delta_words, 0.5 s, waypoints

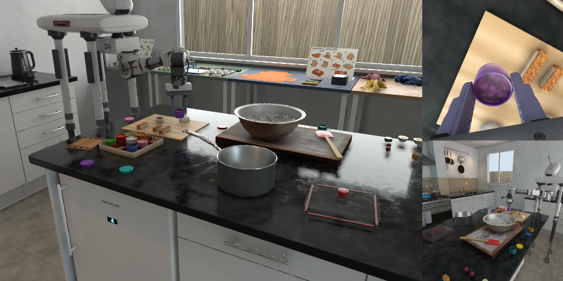R -144 437 1527, 0 100 0, -98 0 -20, 42. Base. Camera 557, 0 36 93, 100 0 0

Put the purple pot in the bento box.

R left 105 down 26 near 117 ccw 1 close 5 B500500500
